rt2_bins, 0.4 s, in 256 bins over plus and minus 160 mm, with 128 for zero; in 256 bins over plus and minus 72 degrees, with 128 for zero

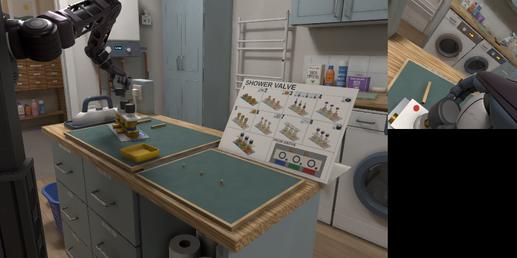R 532 -375 189, -1 0 -100, 17 -99 0, 35, tips 12 16 104, 20 63 105, 6 63 105, -8 36 47, -18 35 43. Base. Camera -848 -341 372, 93 -26 -27, -27 -96 0

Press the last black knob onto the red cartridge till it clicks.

0 128 128 125 128 128 128 192 129 122 130 129 130 129 127 131 129 128 128 128 128 128 128 128 128 128
